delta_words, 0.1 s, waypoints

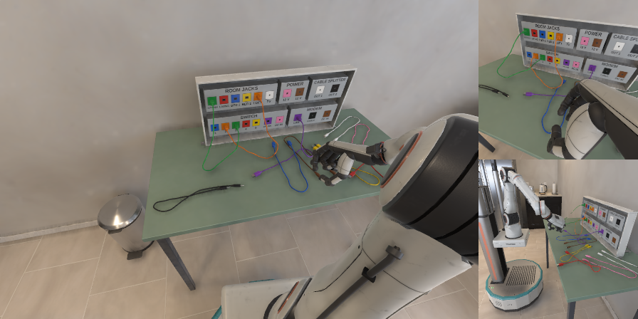R 279 537 468, -46 88 -11, -23 0 97, 12, tips 24 43 155, 25 91 157, 9 62 106, -14 57 94, -30 55 84. Base. Camera 639, 0 70 72, 100 0 0

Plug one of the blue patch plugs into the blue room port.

R right 1 down 11 tipaway 0t500500500i500500500m500500499r500500499l500501499 B500500500
